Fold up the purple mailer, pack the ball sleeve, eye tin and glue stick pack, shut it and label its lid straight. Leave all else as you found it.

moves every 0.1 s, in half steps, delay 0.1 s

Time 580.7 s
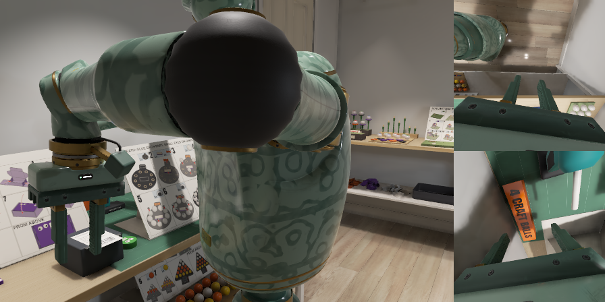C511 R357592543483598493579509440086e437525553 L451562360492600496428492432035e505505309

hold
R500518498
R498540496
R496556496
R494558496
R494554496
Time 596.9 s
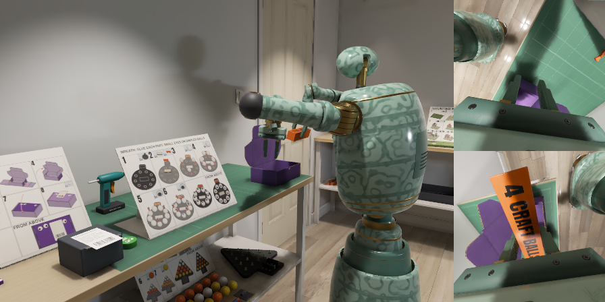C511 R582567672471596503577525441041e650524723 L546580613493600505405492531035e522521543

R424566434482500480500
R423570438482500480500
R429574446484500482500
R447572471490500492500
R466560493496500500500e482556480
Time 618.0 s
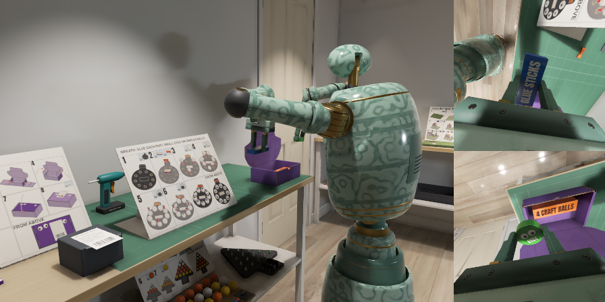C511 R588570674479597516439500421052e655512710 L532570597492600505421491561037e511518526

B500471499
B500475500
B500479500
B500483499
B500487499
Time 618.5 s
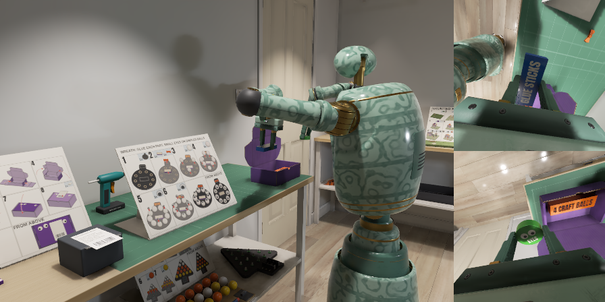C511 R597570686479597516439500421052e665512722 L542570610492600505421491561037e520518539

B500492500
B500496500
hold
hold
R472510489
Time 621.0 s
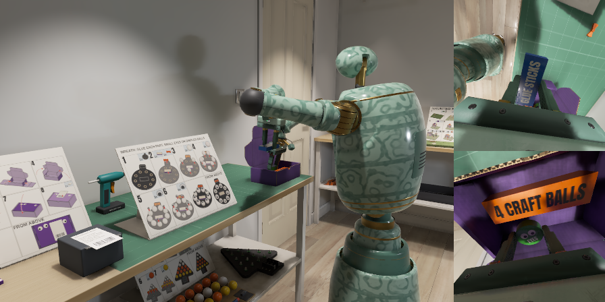C511 R555607675480597516438500422052e621534709 L544570613492600505421491561037e523518542

R502538498
R502524500500500500515
hold
hold
hold
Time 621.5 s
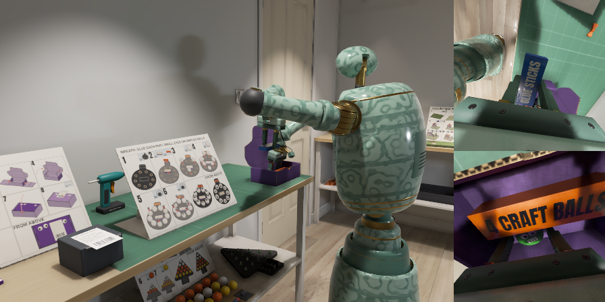C511 R555615674480597516438500422067e620540708 L544570613492600505422491561037e523518542

hold
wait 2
R500470500
R500436500
R502408500
R506398502500496502497 L504500504
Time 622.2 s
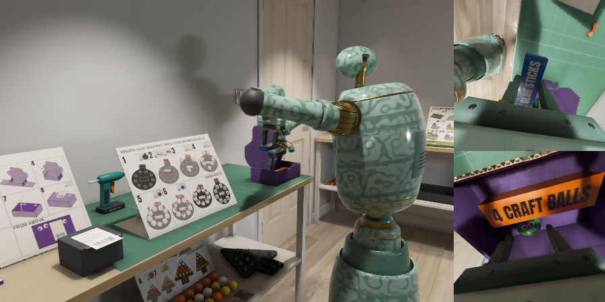C511 R555605675480597516438500422067e621536709 L544570613492600505422491561037e523518542

R524414515500480506500 L511508524
R545438531500460510497 L523518549498500498500
R561458545498446514500 L534526573496500496500
R571470552498438514496 L542530585498500496500
R577476552498436516500 L542532589500500496500
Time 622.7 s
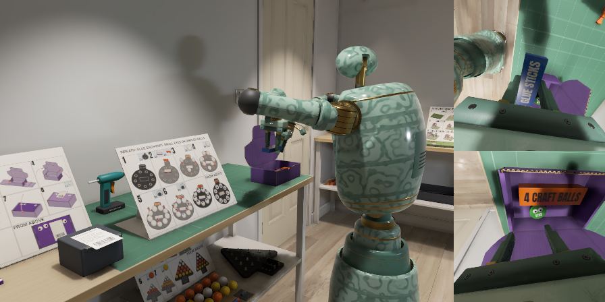C511 R565587682467594507466495406057e637527720 L550574625495600503421494561037e522518555

R577474552498434516497 L542532589500500496500
R571476552498434516500 L542532591498502496500
R563478552498434518496 L542536591498502496500
R541484553498436518500 L538542587500500496500
R515488556498436516496 L530548579500500496500
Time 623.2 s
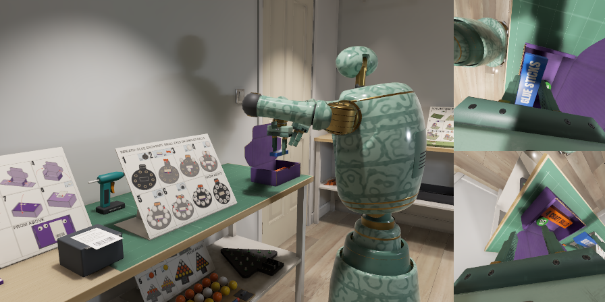C511 R584581696456588482527493404050e674535729 L561584649498600500422499562037e526523583

R483494560498436516500 L511554556
R459498561498436516500 L497552534
R453502551498446514500 L494532516
R461502539500458512500
R479500522502478508500
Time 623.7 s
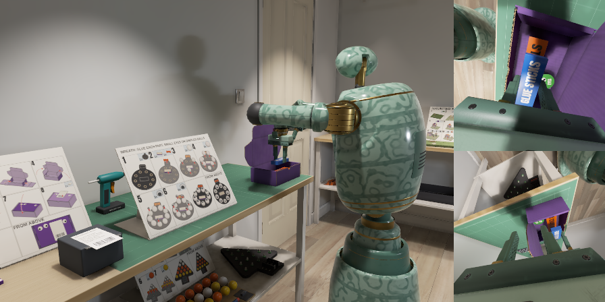C511 R577580711463581456574498433046e671540728 L563596661500600500422500562037e531532596

R494500506502494504497
R500500498502500500497
R500500498500500500500
hold
hold
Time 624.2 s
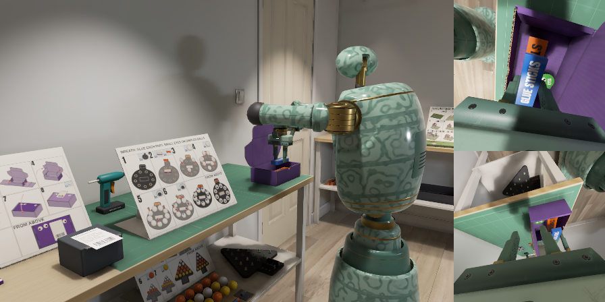C511 R575580713463581454579500438043e667541728 L563595660500600500422500562037e531532596

hold
L500514498
L500530498
L500536498
L500532498
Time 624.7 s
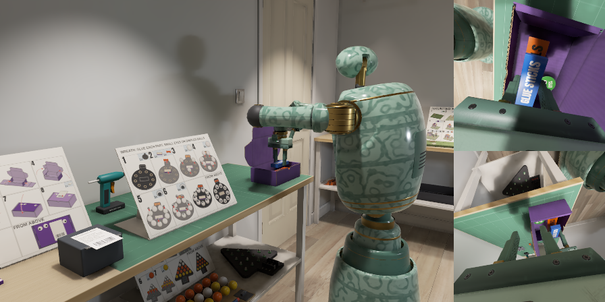C511 R575580713463581454579500438043e667541728 L563600660500600500422500562037e531534596

L500526498
L500518500500500500515
hold
hold
hold
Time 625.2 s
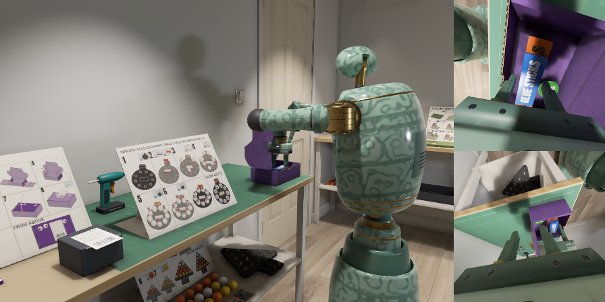C511 R575580713463581454579500438043e667541728 L562605660500600500422500562052e532539596

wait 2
L500468500
L496434496502500500500
L481424476506500496500
L461432453512500490497
L442450435518500484500e453506383
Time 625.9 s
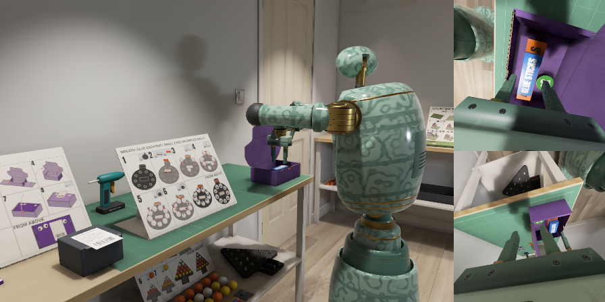C511 R575580713463581454579500438043e667541728 L561594658501600502422499562052e529532592

L430466422522500481500
L426474416522500481500
L426474418522500481500
L424474422522500481500
L418476432524500481496
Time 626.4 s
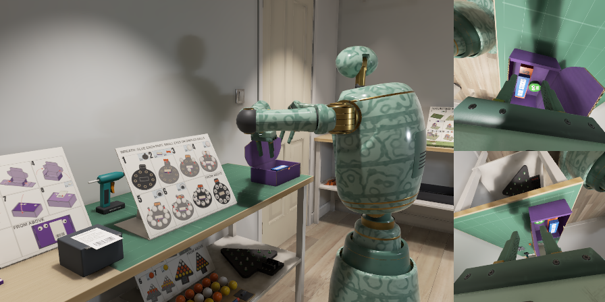C511 R575580713463581454579500438043e667541728 L542584639517596522422500562049e520536555

L407484466527500479500
L400492502527500479500
L411498526520498482500
L435500532514498488500
L467502521508500496500
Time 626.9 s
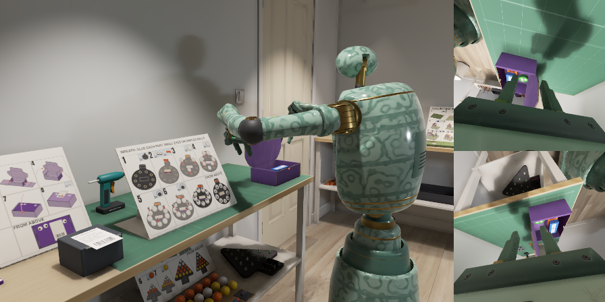C511 R575580713463581454579500438043e667541728 L518580632535583543422501562045e522542540

L492500508504500500500
hold
hold
R484498484492500506500 L490500508500500500475
R467498465484500512500 L482502518500500500460
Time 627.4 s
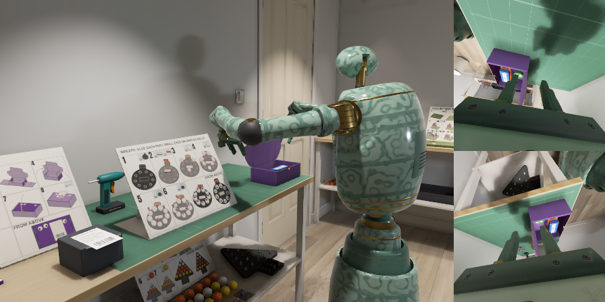C511 R575580713463581454579500438043e667541728 L514580635536581546422500562045e522544543

R457500451484500514500 L483500528502500498472
R455500447488502512500 L491500532506500496500
R457498443488502510500 L503498532510500492500
R457498445488500510500 L515500530514498488500
R463500453490500508500 L519498530516498488500
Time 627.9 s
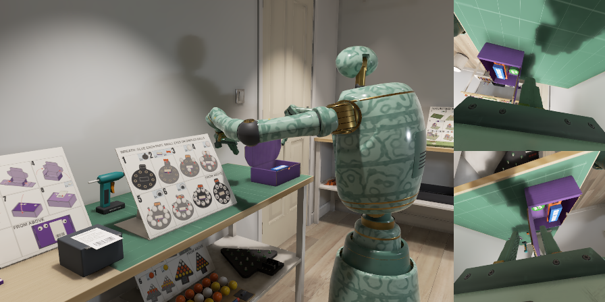C511 R564580700456570444578500438043e660547727 L511580642540577549422500562000e521545551

R473498463494500506479 L519498526514500490500
R489498478 L512498516510500494500
R498498492498500502475
R502498498
R502500500
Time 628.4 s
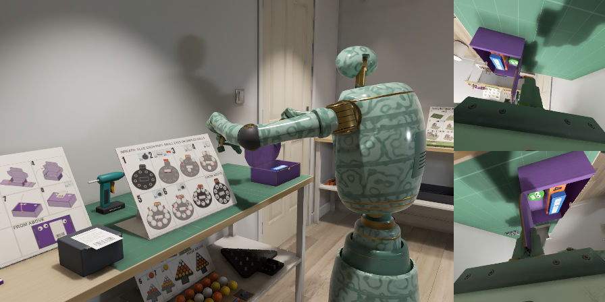C511 R558580692453565440579500438003e656550725 L514580648545569557421500562000e522549552

R502504498
R502508498
hold
R502510500
R502510500500500500500
hold
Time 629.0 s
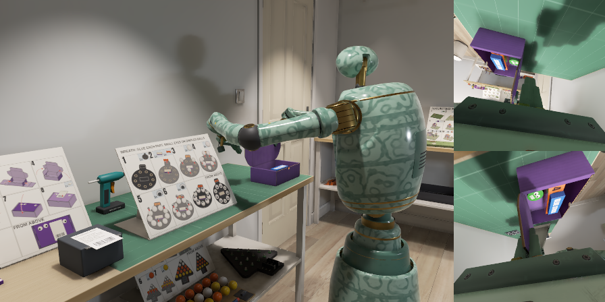C511 R558580692453564440578500438002e656550725 L514580648545569557421500562000e522549552

hold
L510498510504500496500
L520498514508500492500
L526500503508500494500
L528500487
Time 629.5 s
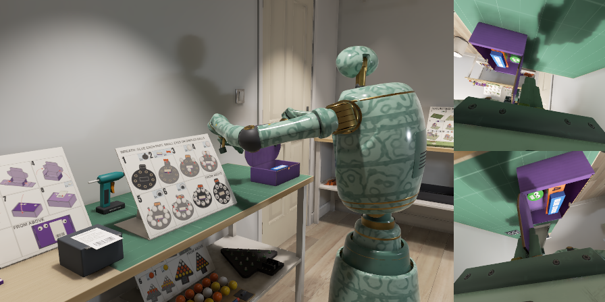C511 R558580692452564440578500438002e657550725 L517580649547565560421500562000e522551552

L528500481e501494470
L526498485500500498510
R500510500 L526498493
L526500501500502500524
L524500511
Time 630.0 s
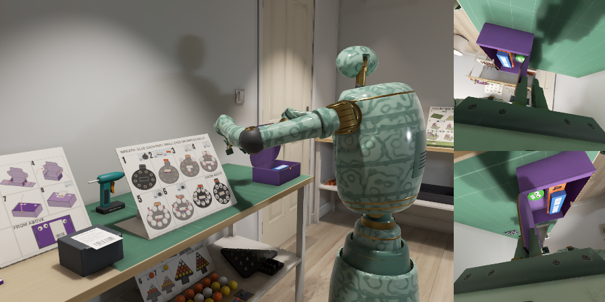C511 R559580692453564439580500440003e656550725 L524580646547564561421500561024e523551545

L522500521498500500516
L517500530
L517500532
L519500534
L523500535502500498482
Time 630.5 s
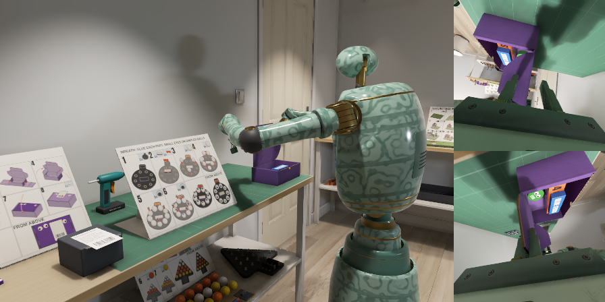C511 R558580692453564440579500438002e656550725 L529580652547565560421500562045e522551549

L523498533
L517498528500500500472
L509500522
L510502518500500500492
L506500510500500500492
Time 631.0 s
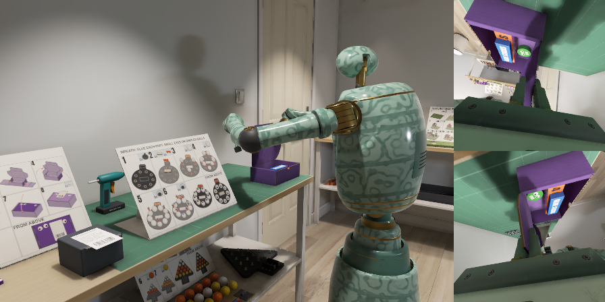C511 R558580692452564440579500438002e657550725 L533580658548565560422500562008e522552555

L504500504500500500492
hold
hold
L498504502
L496508500
L496508500
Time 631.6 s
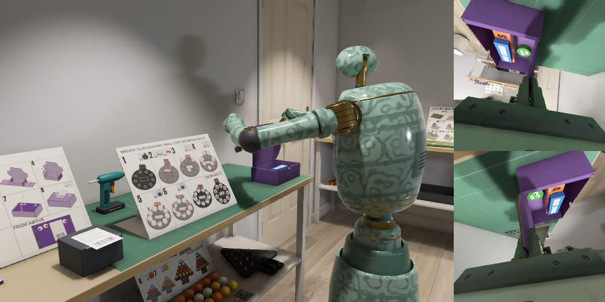C511 R558580692453564440579500438002e657550725 L533580658548564559422500563005e522552555

hold
hold
R500504500498500500520
R504500504498500500522e506496502
R523498531e526490507
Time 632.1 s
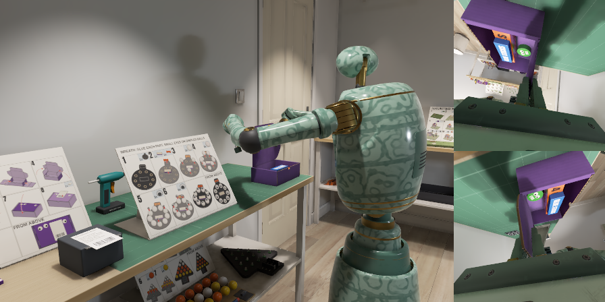C511 R558580692453565440579500438024e656550725 L533581658548564560422500563005e522553555

R547496559502502500500
R560498573512500490500
R560498575522500483494
R544498563522500481500
R523500547518500484482
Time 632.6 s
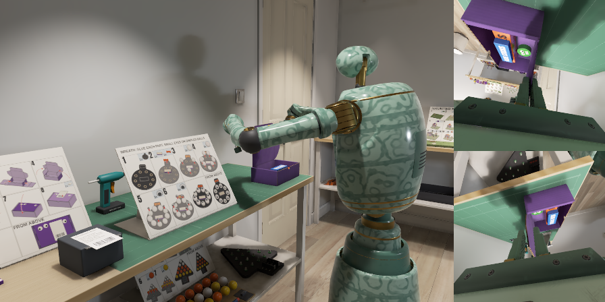C511 R571580709458574448578501437018e665545727 L533581659548564560422500562005e522553555

R493500534
R468500519500500500500
R454502491486500510500
R453502469478500517500
R469498473484500514500
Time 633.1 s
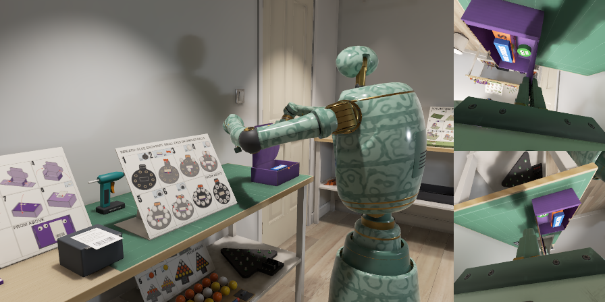C511 R566580713458573447578500438000e660544727 L533581659548564560422500562005e522553555

hold
hold
hold
R488502496494498506500
R480502490490494508500
R496500482494496506500
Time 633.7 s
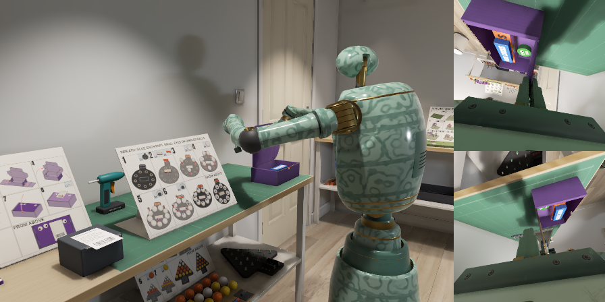C511 R562580710454567442579500438000e657548726 L533581659548564560422500562005e522553555

R519500478498498502500
R527500479e532496507
R523500479500500500510
R515500478
R509498476500500500524
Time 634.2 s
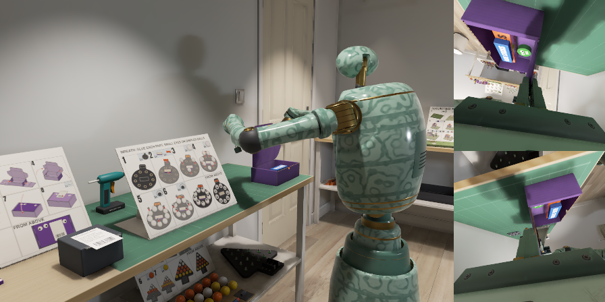C511 R565580705454564439580500440006e662549726 L533581658548564560422500563005e522553555

R497498474
R487500474498498500516
R477500473
R473500475
R471500473
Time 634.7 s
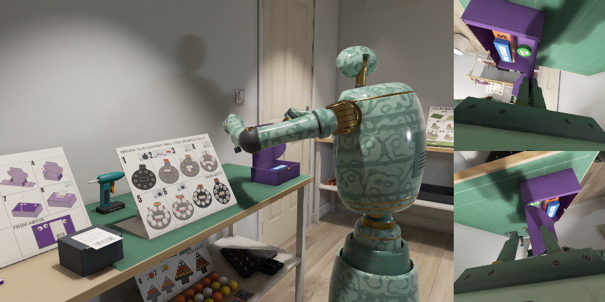C511 R564580699454564438580500441046e661549726 L533581659548564560422500563005e522553555

R473500469500502500482
R475500469
R477498475500500500475
R482498484
R488500490500500500492
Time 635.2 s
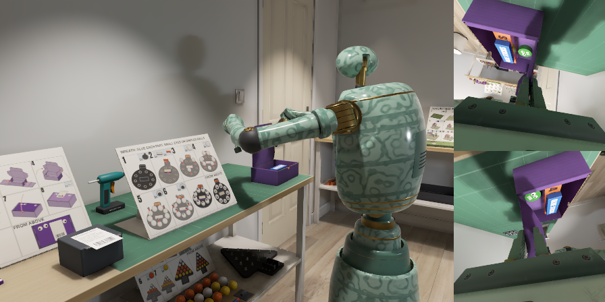C511 R557580692455564439580500441016e654550725 L533581658548564560421500562005e522553555

R494500494500502500484
hold
R496500496
R496500498500502502500
R498504500
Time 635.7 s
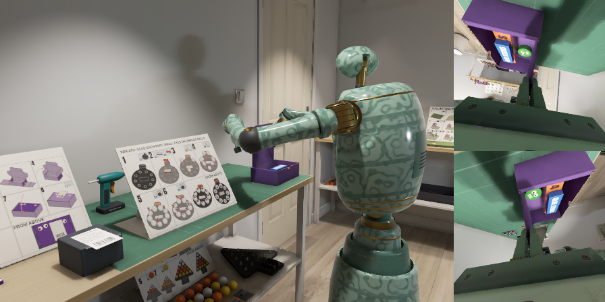C511 R556580691455565438581500441005e653550724 L533581658548564560422500563005e522553555

R498508504
R498510504
hold
hold
L504502504500496500512
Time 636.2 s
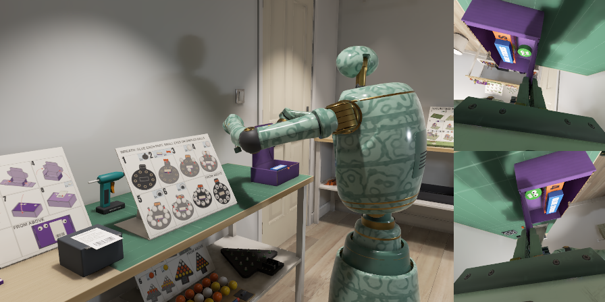C511 R556580691455564438581500442005e653550724 L533581658548564560422500562005e522553555

L510498506500492500525
L512496500
L506496486498498500517
L499498472
L491500460500500500500
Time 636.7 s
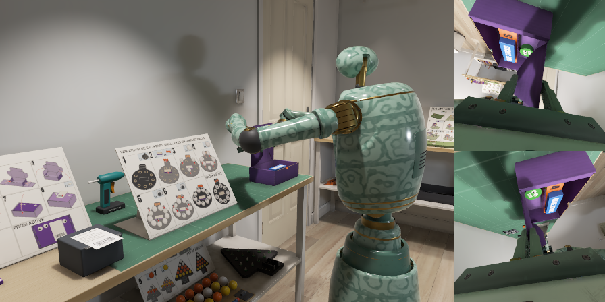C511 R556580691454563438580500440005e653551724 L535580657546564561420500560047e522552553

L475500449
L461492447498500502473
L453458469488500508500
L454424501480500516470e483428538
L465410533474500519500
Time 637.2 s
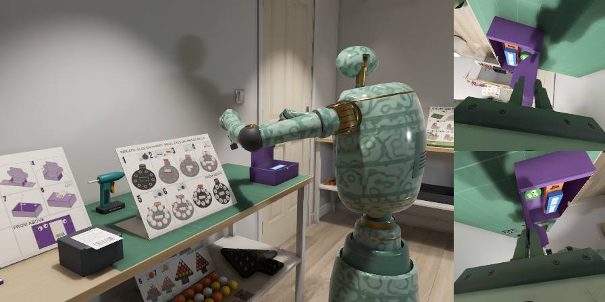C511 R556580691454563438581500441005e654551724 L526574647543569558420500559005e522549545

L481412554472500519500
L508432572474500519500
L532456589478500517500
L554478595
L564492594496500504500
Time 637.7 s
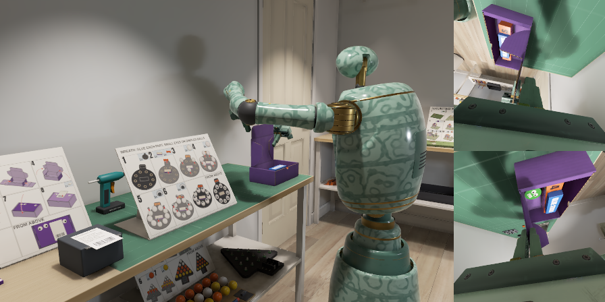C511 R556580691454563438580500441005e654551724 L527557664531586541420500560000e522529570

L558500579
L546502563
L527502535
L510500512
hold
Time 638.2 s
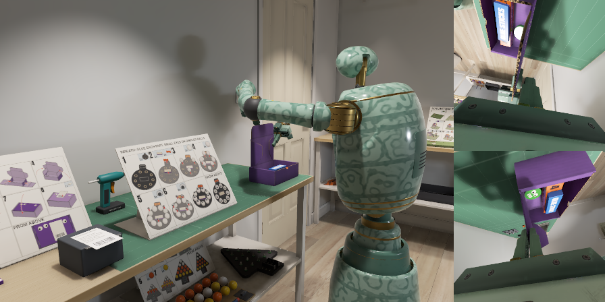C511 R556580691454563438580500440005e654551724 L538557680530587540420500560000e527526587

hold
hold
hold
L500500502
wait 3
L512502486500504500500
L525504473500506500500e489496474
